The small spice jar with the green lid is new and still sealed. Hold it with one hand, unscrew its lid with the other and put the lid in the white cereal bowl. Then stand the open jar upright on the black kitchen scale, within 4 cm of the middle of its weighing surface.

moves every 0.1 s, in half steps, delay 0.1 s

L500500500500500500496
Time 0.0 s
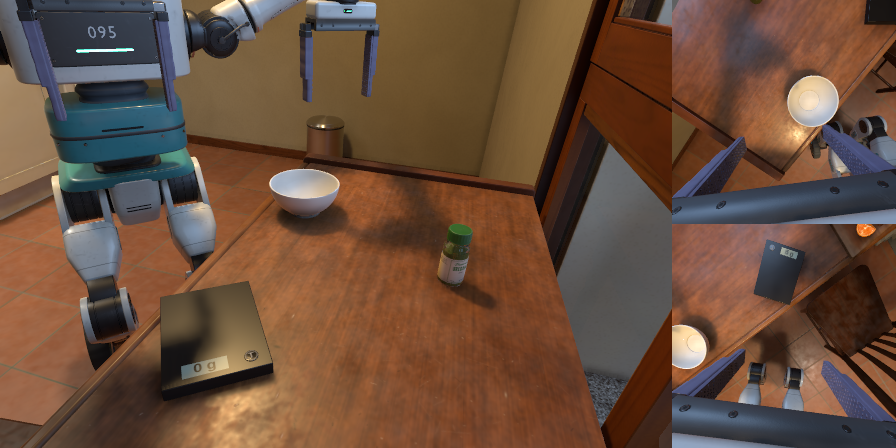C530 R426543396500600500412500452128e352488400 L503552469501600500413501451128e495494544

L508512500493498493500
L524530497482492484493
L534540496476490478500
L537540495475490477495
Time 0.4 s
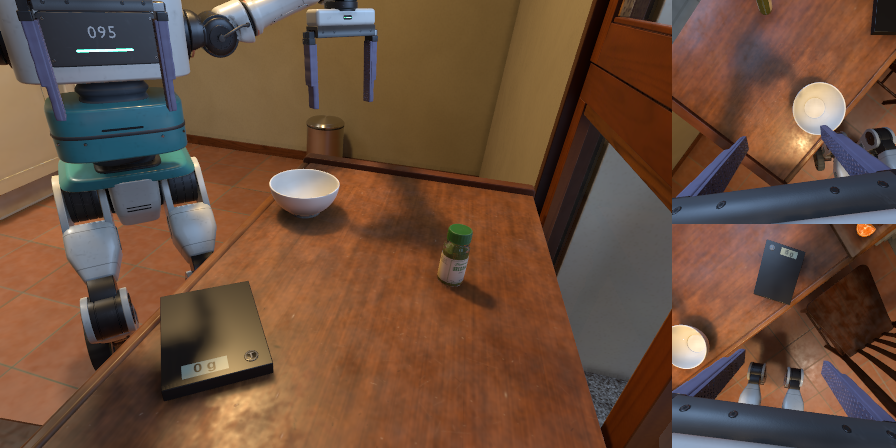C530 R426543396500600500412500452128e352488400 L507556469509599491415503448121e496500547

L535538491475490477500
L533536484476492478500e521682486
L534536477478492480494e505664477
L543540474475488480500e484618494
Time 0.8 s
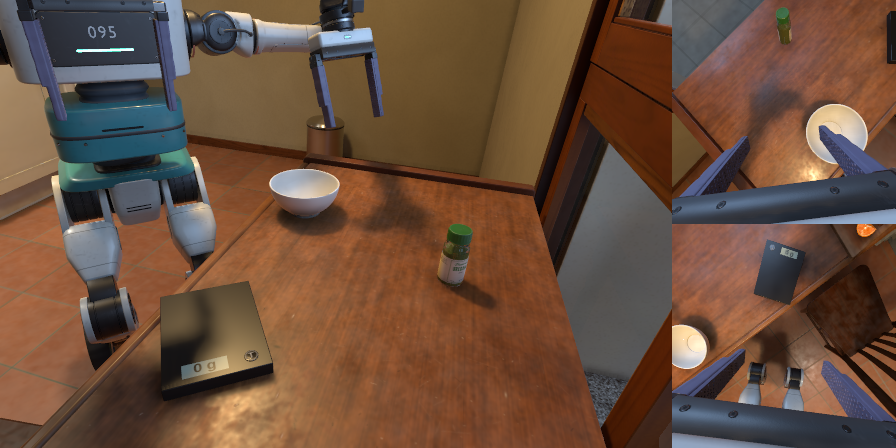C530 R426543396500600500412500452128e352488400 L515564466526593473419506442110e501533551

L552538464475488480491e479576505
L560532443479488484500
L556524427483492489494e511478488
L544512434490494496500e519472474
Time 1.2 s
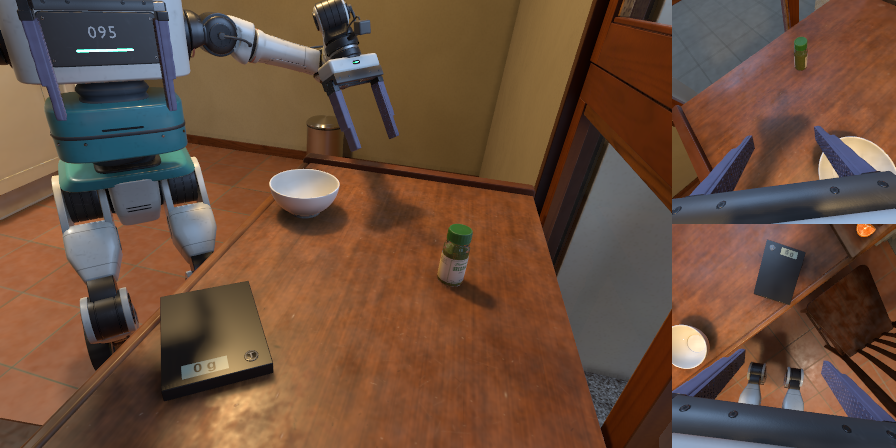C530 R426543396500600500412500452128e352488400 L526572456540583461425505434095e498550550

L530504449e518498454
L525498452500498503500e515528436
L526500445502498504493
L533498428502498504500
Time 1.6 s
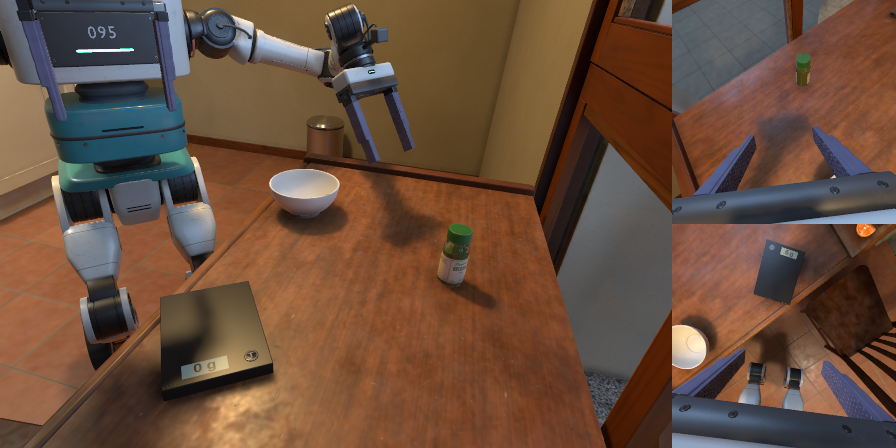C530 R426543396500600500412500452128e352488400 L533573444540583460427503432088e502550540

L540498412503498506494
L541498405506498505500
L541496405506498505493
L542496406503498506500
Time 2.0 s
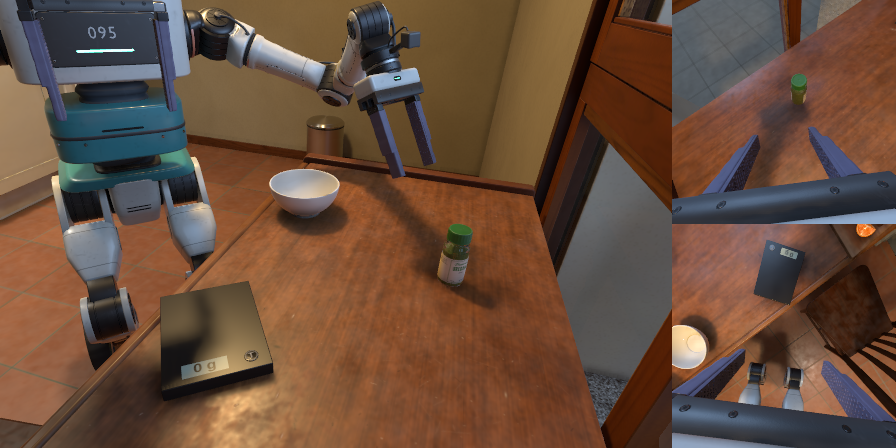C530 R426543396500600500412500452128e352488400 L541572424536586464428502431075e504555514

L542498409503496506495
L541498413503496506500
L539496422502496504496
L534498433502498504500
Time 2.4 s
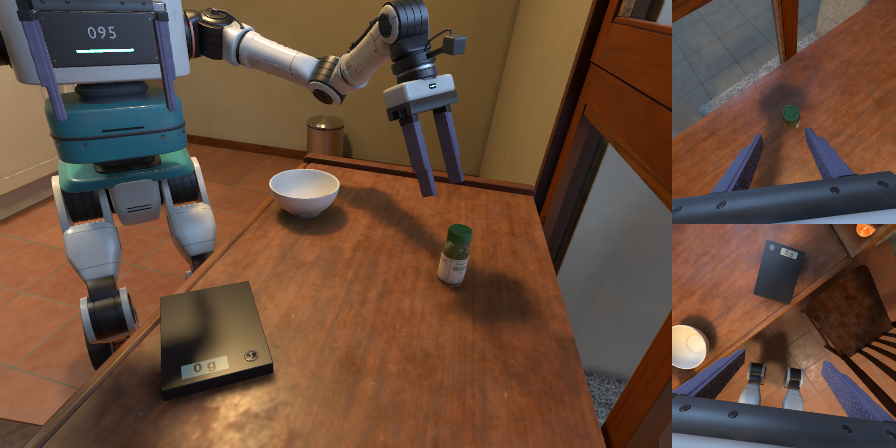C530 R426543396500600500412500452128e352488400 L550571405532589468429500430066e500547489

L527500449501498501500
L516500474
hold
hold
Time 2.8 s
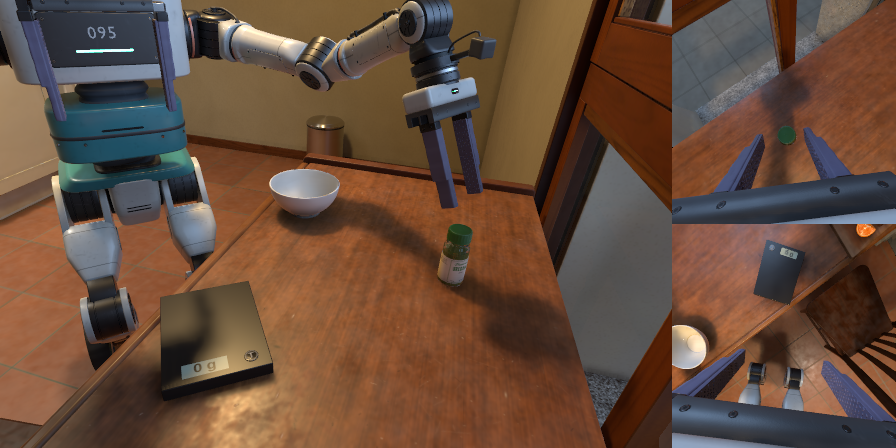C530 R426543396500600500412500452128e352488400 L554571396531590470430500429066e494536475

hold
hold
hold
L501502501
hold
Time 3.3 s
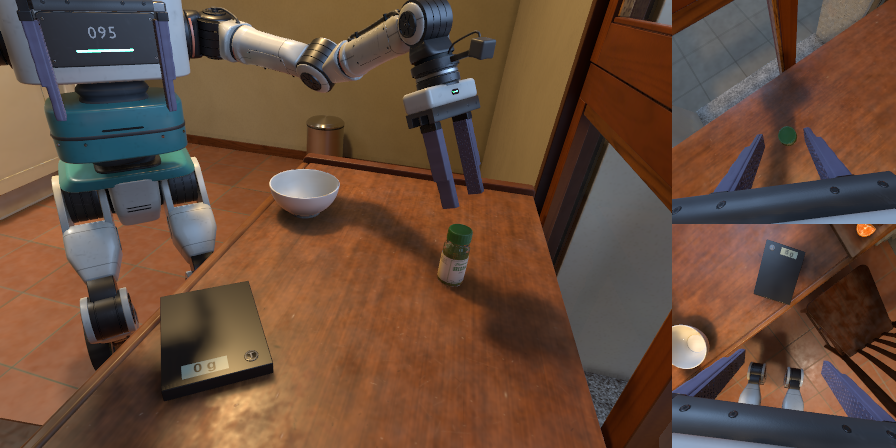C530 R426543396500600500412500452128e352488400 L554571396531590469430500429066e494537475

hold
L503524494
L504548487500500500497
L504556487
L502548491
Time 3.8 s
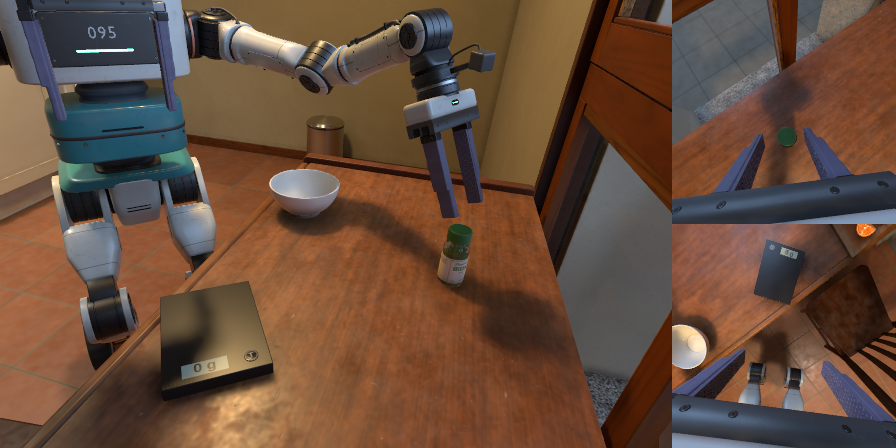C530 R426543396500600500412500452128e352488400 L555575395531590469430500429066e494539475

L503540497
L501532499
L500518500
hold
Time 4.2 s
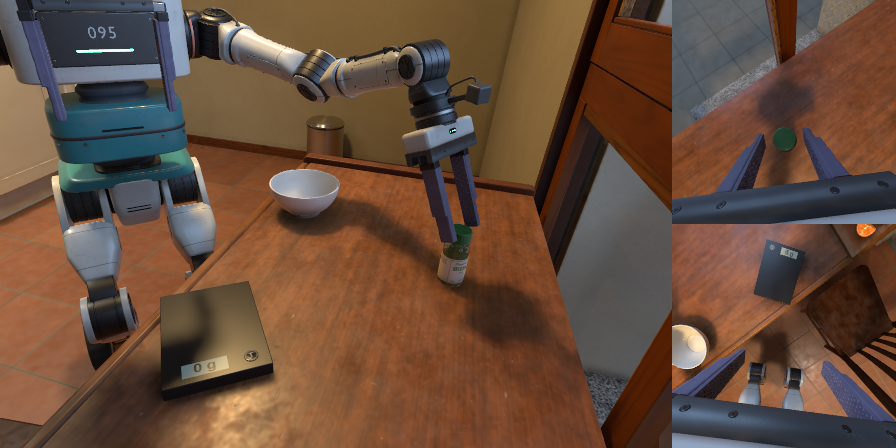C530 R426543396500600500412500452128e352488400 L555586393531590469430500429063e493543474

hold
L500500500500500500460
L500500500500500500460
L500500500500500500460
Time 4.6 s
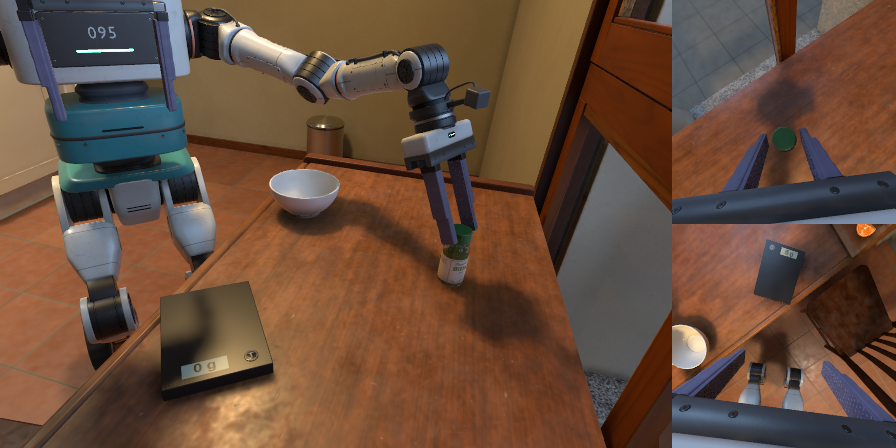C530 R426543396500600500412500452128e352488400 L555586393531590469430500429053e493543475

L500500500500500500490
L500500500500500500490
L500500500500500500490
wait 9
R516518504490492493496
R533538506480484487492 L497496500
R540544509477480484500 L482482502
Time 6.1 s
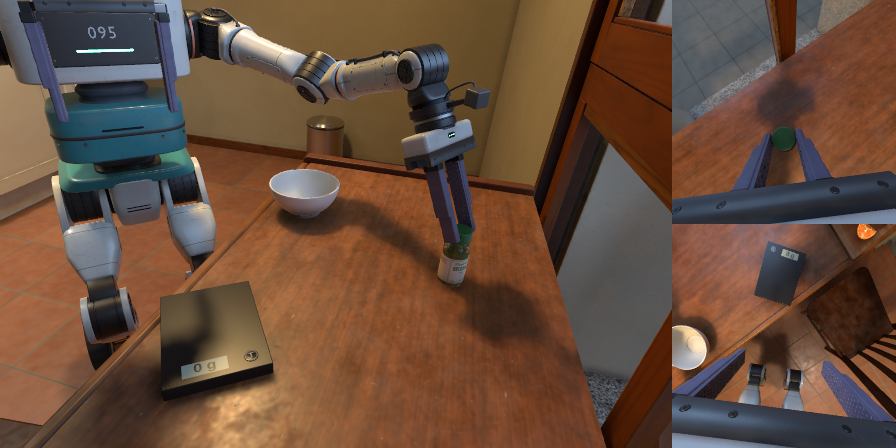C530 R428545396502600497414500450128e352488400 L555586393531590469430500429038e493543475

R541544508478478483496 L463464505
R540542509479478481500 L439460507
R541542508479480481496 L420466508
R543542509481480480500 L409478511e507526525
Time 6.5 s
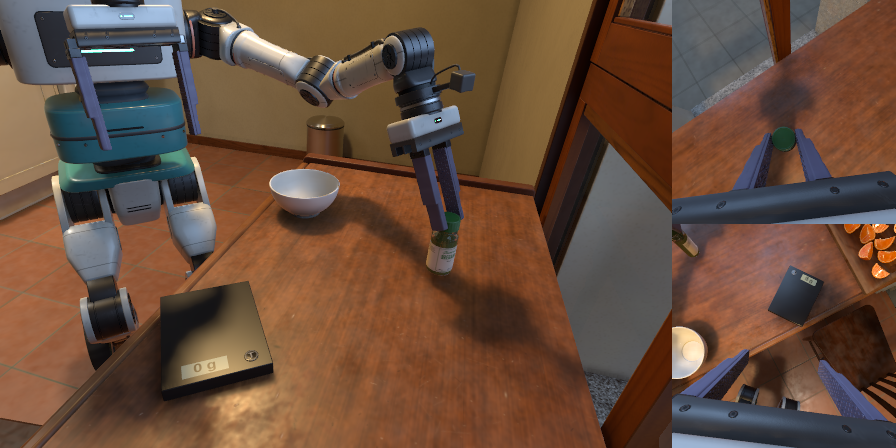C530 R437555398516597481423501436116e351489399 L547580394532590469430500429038e494546478

R543542512481480480496 L403490512
R542540511481480480500 L400498512
R543542512482480478496 L399500510
R543540512483480477500 L400500509
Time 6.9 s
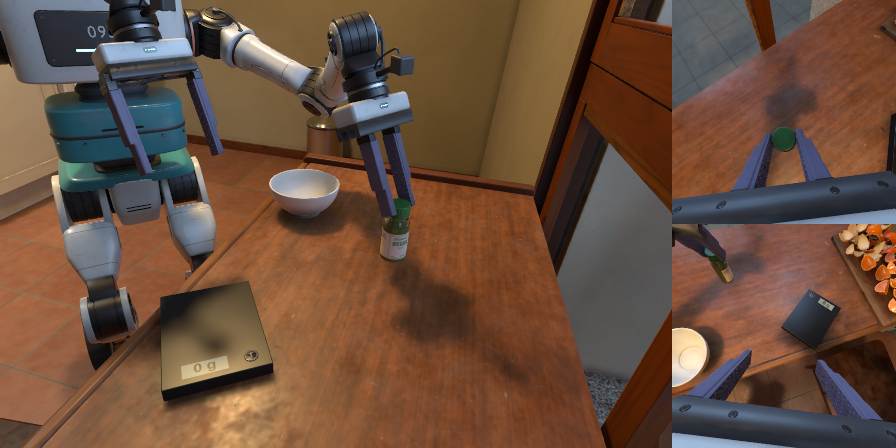C530 R446564400534589471434501425108e352491398 L527577397532589469430501429038e495553483

R542540514483480477496 L401500510
R542542514482480475500 L400500512e491514495
R542542514483480474496 L401502510e503492497
R542544514485480475500 L408508509e508482500
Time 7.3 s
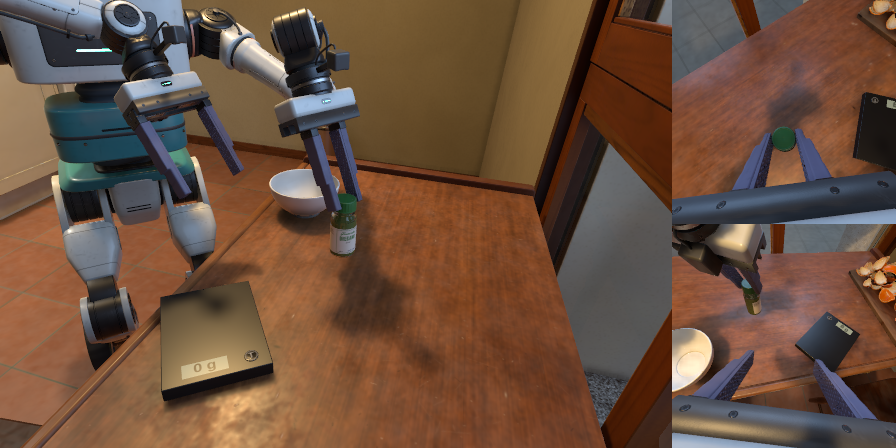C530 R456573403554577466446501416100e355495397 L505577399532589469430500429038e493558482

R543546512485480475497 L418516509e506486500
R542550511486482474500 L434526507e504490501
R537552510487484472500 L451532504e506490503
R530552506489490476500 L468530503e506492505
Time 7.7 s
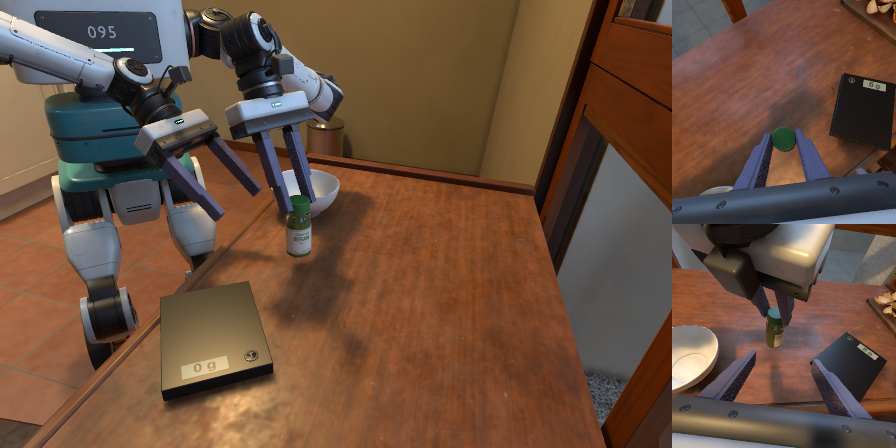C530 R464582406570564467458500409093e359508393 L489580401532590469430500429038e494555482

R520544499492494485500e495596485 L482526502500500503524e507492507
R510524498497498492500e490568488 L493516502e506494505
R501508496498500496500e491530495 L499504499500500500500
hold
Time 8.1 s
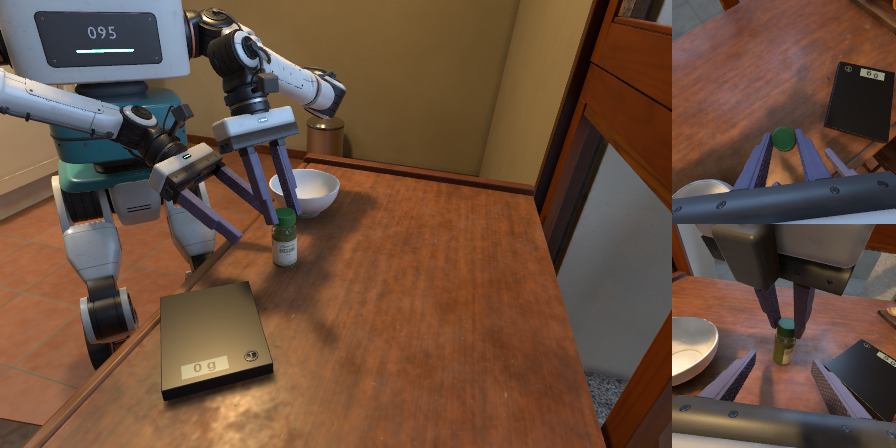C530 R469593407580551469464500407093e359527390 L483586402531590469430500429038e495554484

hold
hold
hold
hold
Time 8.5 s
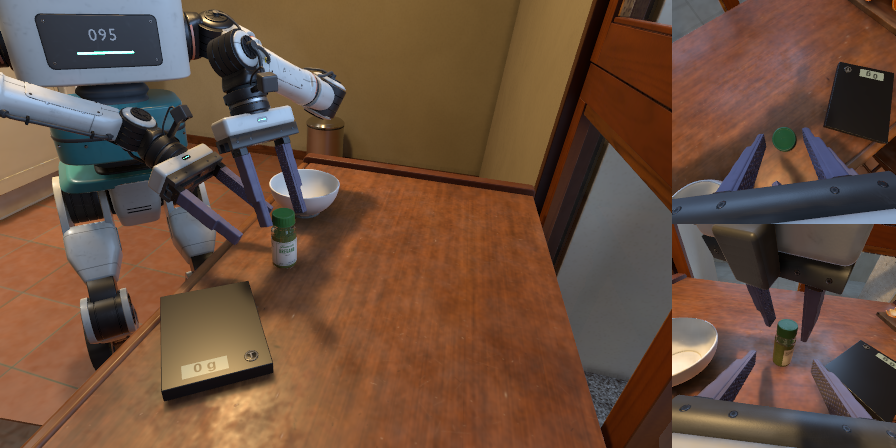C530 R469593407581550469464500407093e358527390 L483586402531590469430500429062e495554483

hold
R527512492500500500493 L499502501509500508500e501486493
R553524483500500500485 L499504501519500518500e504468487
R561528480 L500502500521500522500e502462483
R557524479500500500477 L500500500521500522500e499464480
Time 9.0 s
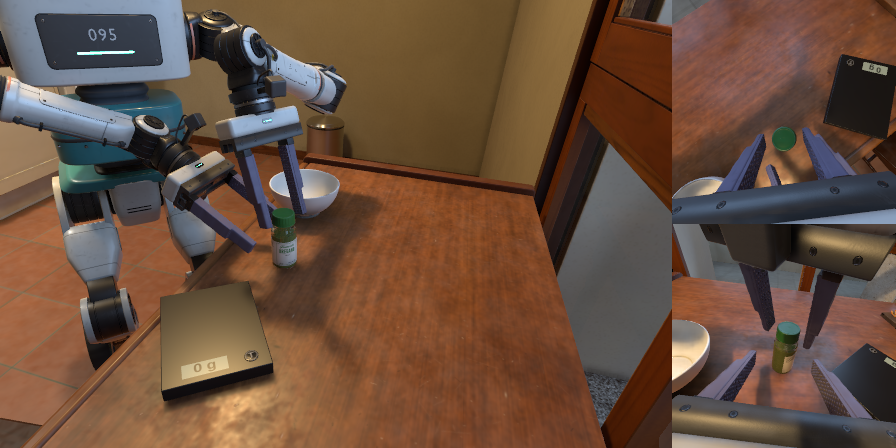C530 R477596404581550469464500407093e362530392 L483587402523595477430500429062e495551481

R550518481 L499500501521500522500e496464478
R540512485500500500460 L499502501521500522500e495466479
R522504493501500499460 L499500501519500520500e492466476
R507500498501500499460 L500498500519508518500e489468476
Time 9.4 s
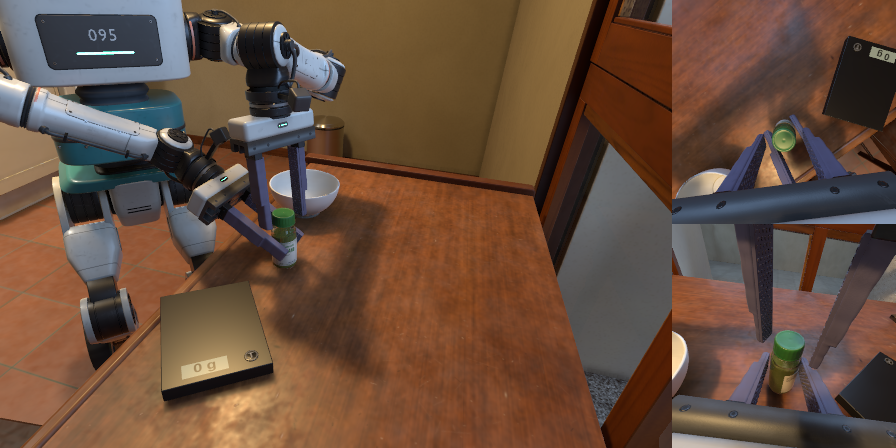C530 R487600400581550469464500407042e369533396 L482587402507600493430500429062e495543477

R501500499500500500490 L500498500512546511500
R500500500500500500490 L500500500504584504500
R500500500500500500490 L500500500500602500500
L499500499500606500500
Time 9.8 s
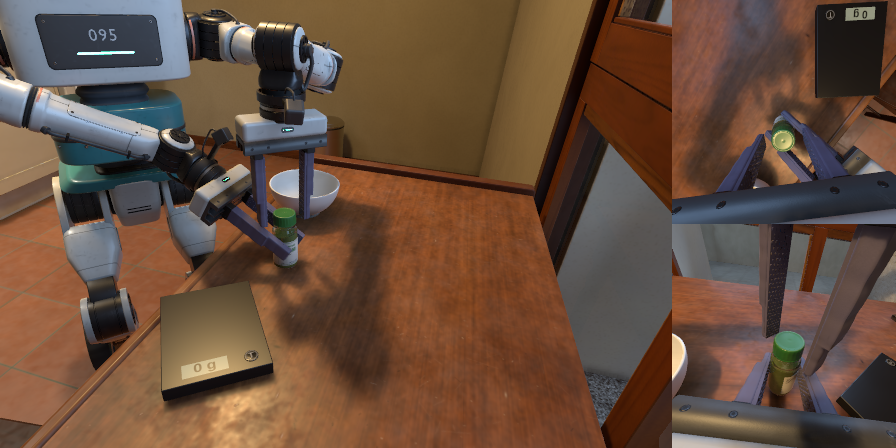C530 R487600400581550469464500407042e369533397 L482587402500600501406500465062e493538473

L500500500499606501500e504488504
L500500500499606501500
L501500501499608499500
L500500500500608500500
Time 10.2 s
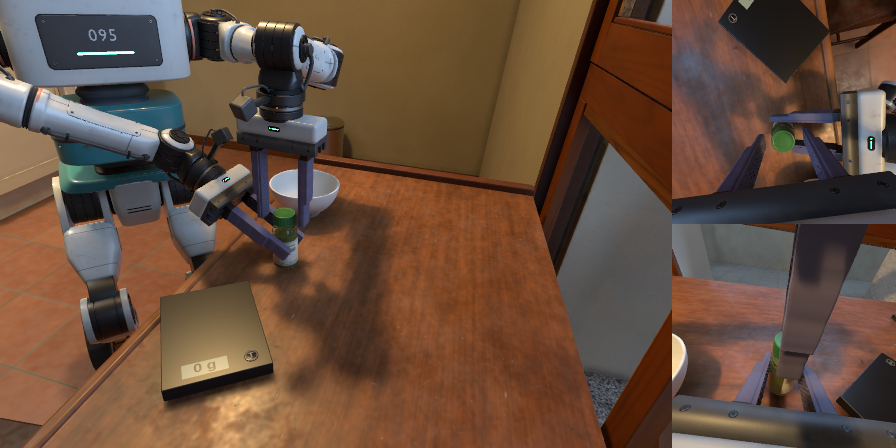C530 R487600400581550469464500407042e369533397 L482587402500600500410500543062e494537474

L501500499500606500500
L500500500500606500500
L500500500499606501500e503490503
L500500500499606501500
